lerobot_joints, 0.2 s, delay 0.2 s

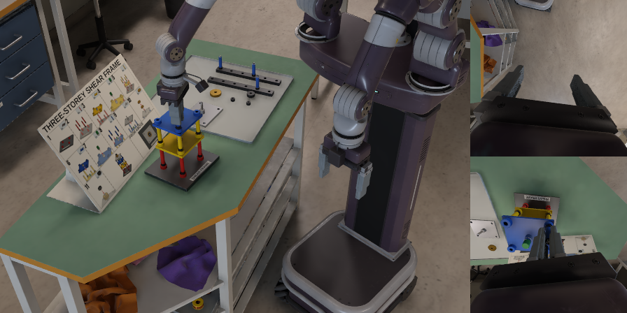R joints 16 42 19 79 0 40 45, 511 -315 1013, 1 0 -100, 87 48 1, 11. L joints 4 28 13 101 0 38 -4, 462 213 1075, 0 0 -100, 0 100 0, 94. Torso joints 832. Base. Camera 1354 778 2031, -53 -55 -65, -70 71 -2
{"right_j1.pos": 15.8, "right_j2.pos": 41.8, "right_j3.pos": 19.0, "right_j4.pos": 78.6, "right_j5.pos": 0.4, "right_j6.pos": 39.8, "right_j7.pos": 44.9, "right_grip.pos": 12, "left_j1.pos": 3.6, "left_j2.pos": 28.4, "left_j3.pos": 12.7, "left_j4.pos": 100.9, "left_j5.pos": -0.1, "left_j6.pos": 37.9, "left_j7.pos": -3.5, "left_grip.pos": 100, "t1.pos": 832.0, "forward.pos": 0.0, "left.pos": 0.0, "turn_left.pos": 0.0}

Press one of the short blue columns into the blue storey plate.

{"right_j1.pos": 15.5, "right_j2.pos": 42.2, "right_j3.pos": 19.0, "right_j4.pos": 78.3, "right_j5.pos": -0.3, "right_j6.pos": 39.9, "right_j7.pos": 45.8, "right_grip.pos": 40, "left_j1.pos": 3.6, "left_j2.pos": 28.5, "left_j3.pos": 12.7, "left_j4.pos": 100.9, "left_j5.pos": -0.1, "left_j6.pos": 37.9, "left_j7.pos": -3.6, "left_grip.pos": 100, "t1.pos": 832.1, "forward.pos": -0.1, "left.pos": 0.0, "turn_left.pos": 0.0}
